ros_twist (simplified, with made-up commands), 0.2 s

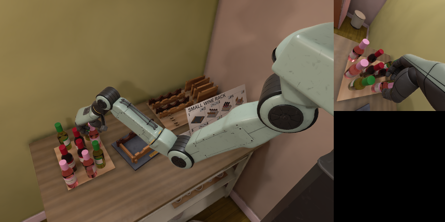R 581 417 228, 19 -16 -97, 47 88 -6, 38, tips 19 28 148, 31 84 150, 8 85 150, -13 49 79. Base. Camera -141 429 1012, 63 -34 -70, -42 -91 6

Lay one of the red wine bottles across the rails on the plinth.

twist: {linear: {x: -0.019, y: 0.152, z: 0.051}, angular: {x: 0.26, y: 0.37, z: 0.53}}
gripper: {position: 0.038}
thumb: {thumb_x: 0.000, thumb_y: 0.000, thumb_z: 0.000}
index: {index_x: 0.000, index_y: 0.000, index_z: 0.000}
middle: {middle_x: 0.000, middle_y: 0.000, middle_z: 0.000}
ring: {ring_x: 0.000, ring_y: 0.000, ring_z: 0.000}
cmd_vel: {linear: {x: 0.000, y: 0.000}, angular: {z: 0.00}}
